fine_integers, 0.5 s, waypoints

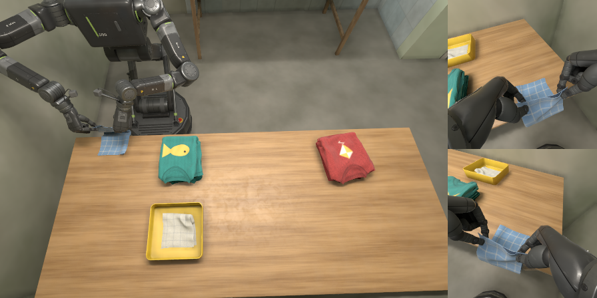R 508 -83 99, -18 44 -88, 97 -3 -22, 0, tips 14 39 126, 16 53 126, 6 45 63, -10 42 56, -22 42 51. L 513 22 101, -21 -43 -88, -98 3 21, 0, tips 15 -40 123, 17 -54 124, 7 -45 63, -10 -43 56, -22 -42 51. Base. Camera 1101 498 1074, -42 1 -91, 5 100 -1
50807,-8334,9902,-19625,-18000,-2320,0,1392,3911,12574,1638,5254,12592,650,4476,6274,-994,4244,5601,-2174,4152,5079,51320,2191,10113,18988,-18613,2234,0,1500,-4019,12338,1654,-5422,12448,675,-4508,6268,-1013,-4318,5581,-2197,-4162,5059,0,0,0

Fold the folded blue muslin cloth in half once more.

53445,-8549,7523,-19343,-17154,-1085,0,1715,6444,11581,2094,2844,11543,651,4401,6330,-1001,4204,5612,-2098,4073,5133,54140,2014,7706,18669,-17839,862,35,1668,-5647,11705,1946,-3769,11719,666,-4431,6325,-1008,-4279,5583,-2131,-4164,5131,12,7,2
